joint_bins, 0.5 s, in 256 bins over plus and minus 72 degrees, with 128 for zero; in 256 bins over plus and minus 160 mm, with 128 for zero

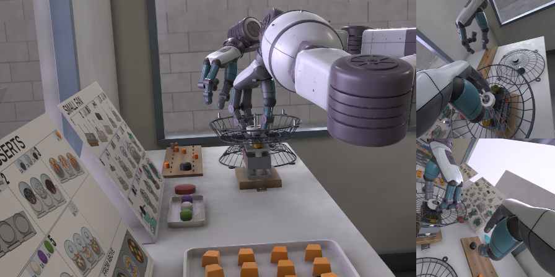R joints 122 70 -79 106 111 -44 -24, 766 -257 183, 20 27 -94, 57 75 34, 19, tips 21 31 153, 23 85 154, 9 54 93. L joints 120 34 -75 118 68 -72 38, 665 -78 143, 0 -1 -100, -68 73 -1, 37, tips 22 -28 154, 34 -85 155, 9 -85 154. Torso joints 278. Base. Camera 707 1263 386, 5 -98 -20, -100 -4 -5

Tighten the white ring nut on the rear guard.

128 128 128 128 128 128 128 40 128 128 128 128 128 128 128 128 128 128 128 128 128 128 128 128 121 128 136 128 127 119 128 128 119 128 128 128 128 128
